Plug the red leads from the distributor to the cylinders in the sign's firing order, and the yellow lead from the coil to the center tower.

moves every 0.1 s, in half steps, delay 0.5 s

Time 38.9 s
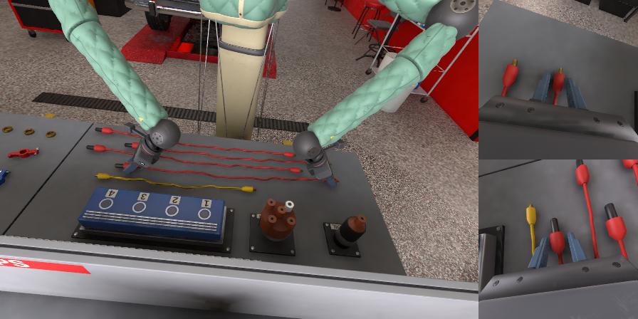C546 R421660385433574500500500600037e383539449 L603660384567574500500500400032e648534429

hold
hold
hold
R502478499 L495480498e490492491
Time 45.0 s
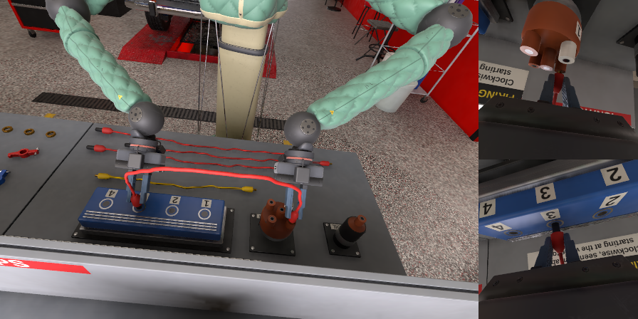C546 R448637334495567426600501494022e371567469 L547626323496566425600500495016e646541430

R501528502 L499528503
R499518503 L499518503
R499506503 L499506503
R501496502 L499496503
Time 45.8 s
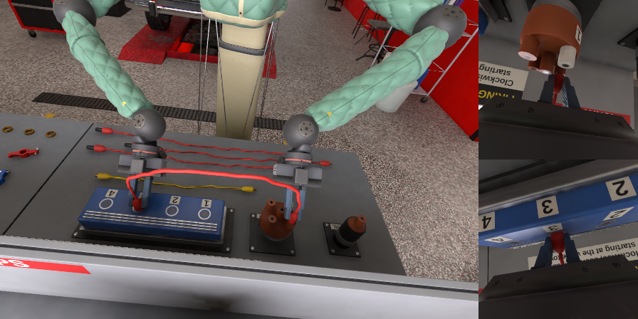C546 R448641334495565424600500494022e373570469 L547628323496565424600500495016e645543430

hold
hold
L499492504
hold
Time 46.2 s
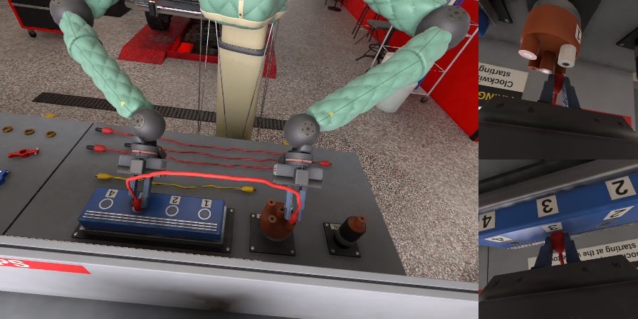C546 R448641334495566425600500494022e372569469 L547628323496567426600500495016e646542430

hold
L499492504500500500500
hold
R501494502502500499515 L499492504500500500515
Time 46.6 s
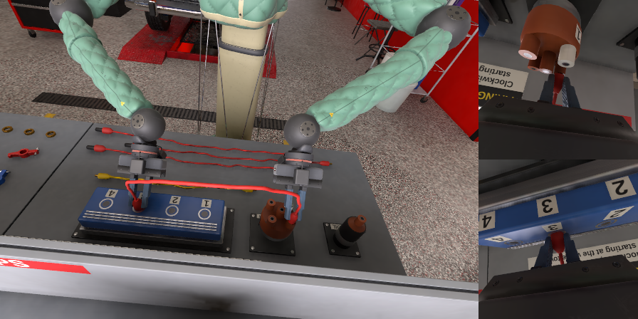C546 R448641334495566425600500494022e372569470 L547628323496567426600500494016e646541430

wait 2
R499496504
R498498505 L498498507
R499486517e501494496 L498486518
R501468534e486488503 L501470534e504486501
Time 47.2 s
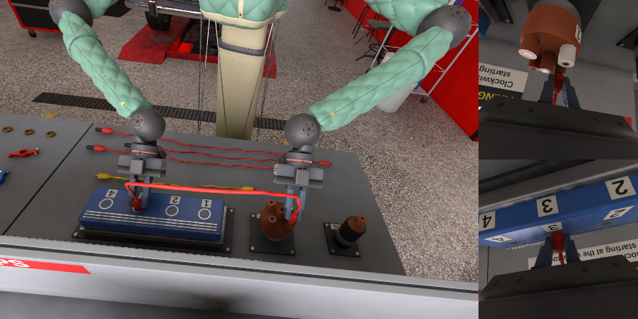C546 R448640334495567426600500494037e372569469 L547627322495567426600501494031e646541430

R497454552501498502500e472482512 L503458552501502497500
R488450563503496503500e462474517 L505454566502504495500
R480458564511488509500 L507464565509510490500
R473472556518482517500 L509480558518516483500
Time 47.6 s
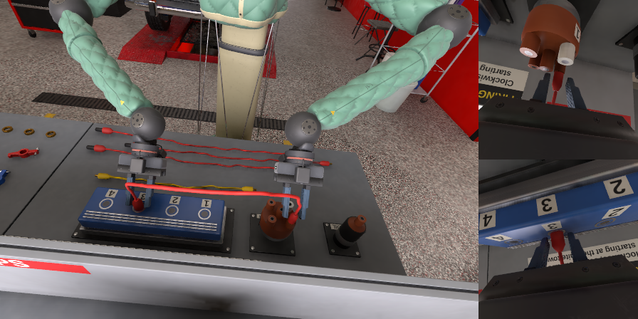C546 R448640335496567426600500494037e371568470 L547626324496567426600501494031e647541431

R467480545524478519500 L510492549520520478500
R467488541524478519500 L510500543520522478500
R465488539524480519500 L512500542520520478500
R464488542524480521500e486444490 L512500547522520478500
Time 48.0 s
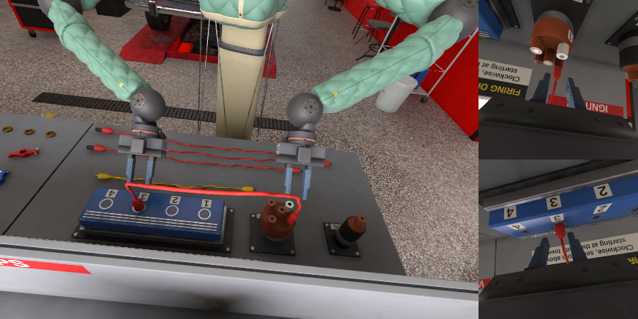C546 R446630347496569428600504499037e361561474 L548618336495570429600497491031e654534435

R462486543524478519500e488444489 L512500547522520478500
R459486541524478519500 L514502548521522476500
R459490541524478519500 L515504545520522478500e489484487
R459492541524478521500 L515508544520520478500
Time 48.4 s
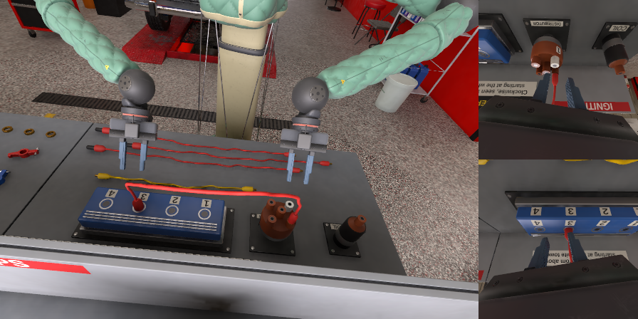C546 R438627357495581442596519518037e354550475 L551618347498581442594482472031e657529436

R460494539524480521500 L514510542520520478500
R459496539524480519500 L513512544522520478500
R459500541522478520500 L515512544520520478500
R455504543522478522500e500474494 L515516544519520476500
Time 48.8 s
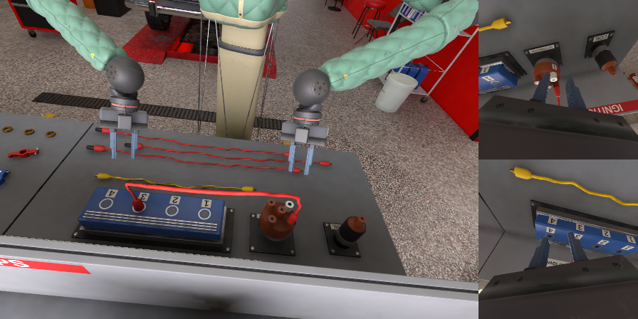C546 R431625365492588454589527536037e349538476 L554619356503589454586474455031e658525436

R457506542524478521500e506476487 L514518542521520476500
R460508539524480519500e510486486 L511518539522520478500
R460514539524480519500e512492485 L513522538520520478500
R462516536522480520500e512492485 L514522535520520478500
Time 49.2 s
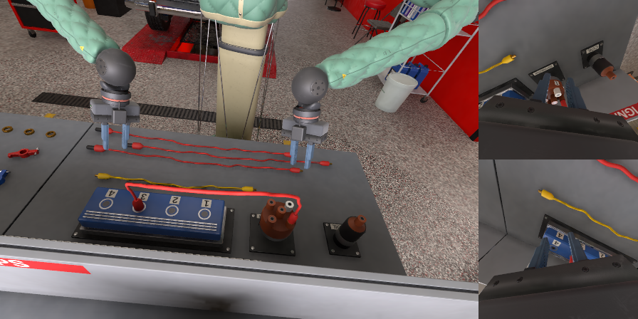C546 R422625373484593467577533555037e346531476 L558622364512593466573469439031e657523435

R462520536522478520500e515494482 L514524535520520478500
R462522536522478520500 L512522534520520478500
R462524536524480521500 L514524533519522476500
R463526534524480521500 L513526532519522476500
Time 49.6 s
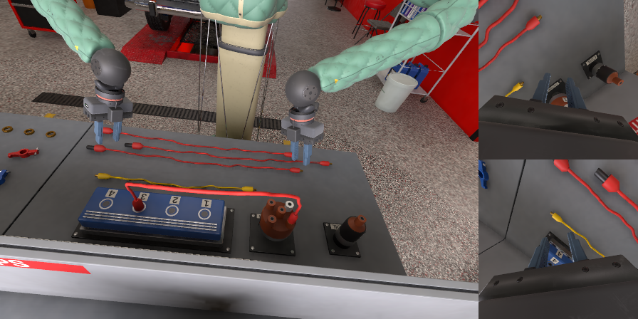C546 R413628382474594480562532572037e346525476 L561627373524595478556469424031e654523432

R464528531522478520500 L511526532522520478500
R467528532522478520500 L510524530522520478500e455512467
R469526532522480520500 L512526530520520478500e452508466
R467526532524478521500 L512526530520520478500e454516469
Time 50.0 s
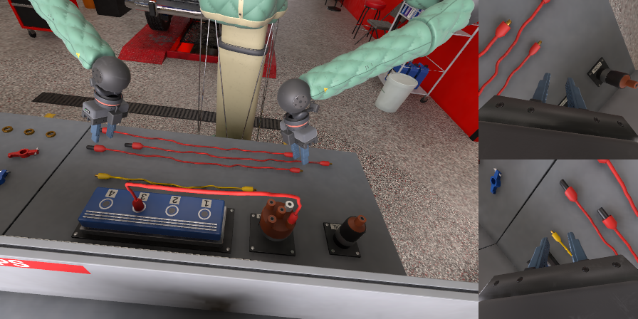C546 R404634390460591492542526587037e347523474 L565633380538592489536474410031e649524428

R464526531524478521500 L512524530520522478500e454518471
R466526531522480520500 L512524530519522476500
R467524528518482517500 L510524528516518480500
R470522525515486514500e514524491 L509522527515516482500
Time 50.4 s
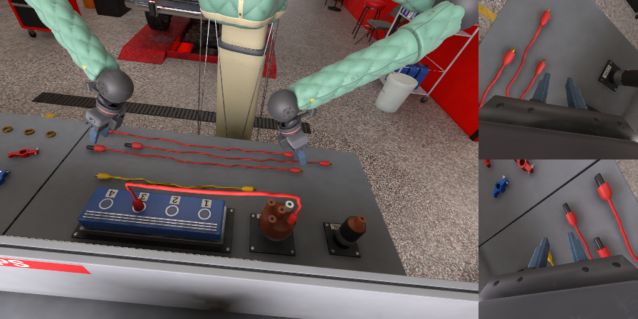C546 R397640396447585500524515596037e350524471 L567640386552585496518485403031e642526423

R482512517509492508500e511526494 L506512519511510488500
R494502508e509518495 L501502508
hold
hold
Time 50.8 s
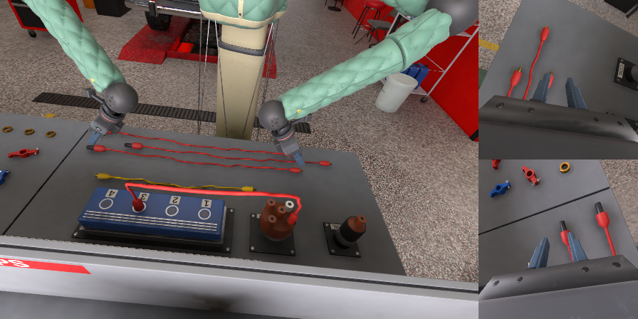C546 R391646401437577503509503600037e353524469 L570645392563578498503495400031e635529419

hold
R499498503
L498498501
L498500501
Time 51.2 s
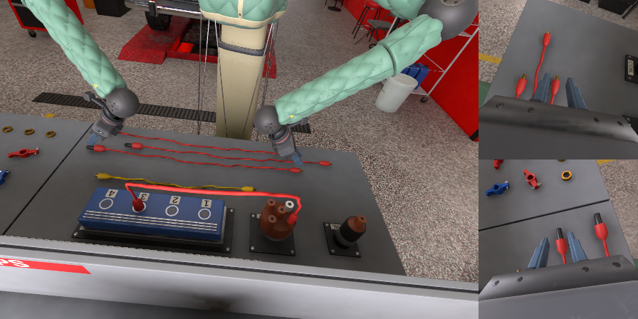C546 R389648403434575504506499600037e353526469 L571647394567574499499500400031e633530417

L498498501
hold
hold
hold
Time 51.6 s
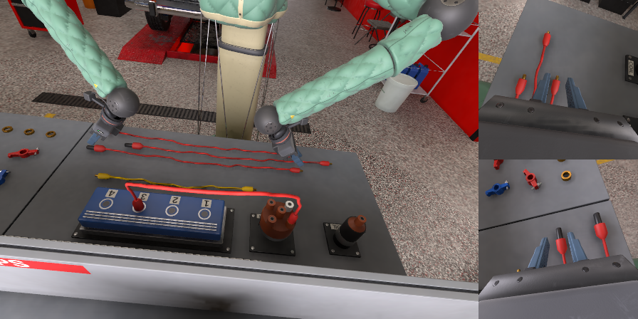C546 R389648403434575504506500600037e353527469 L571647393567574499499500400031e632530417

R501518502499498503500 L499518503498504501500
R503540503 L499538504498508501500
R501546504 L501544504500508500500
R499540503 L498538501
R499530503 L499530503
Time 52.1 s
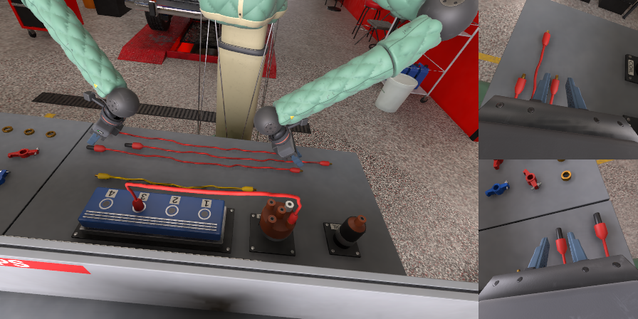C546 R389648403434575504506500600037e352526469 L571648393567574499498500400031e632530417

R499524504e514538497 L499522503
R499510503e510530499 L499510504
hold
L499496503
